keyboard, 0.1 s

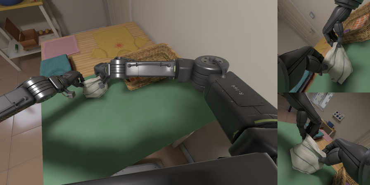R -187 465 411, -25 96 15, -69 -28 67, 0, tips 14 32 105, 18 47 106, 2 44 107, -11 38 103, -23 40 92. L -266 465 374, 12 96 27, -17 28 -94, 0, tips 11 -35 104, 20 -43 106, 3 -48 105, -11 -38 102, -23 -40 91. Base. Head -8 55. Camera 1372, 0 82 57, 100 0 0

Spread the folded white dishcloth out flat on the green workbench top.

R> d6 f7 s11 k1 l1 x1 L> d6 f6 s12 k1
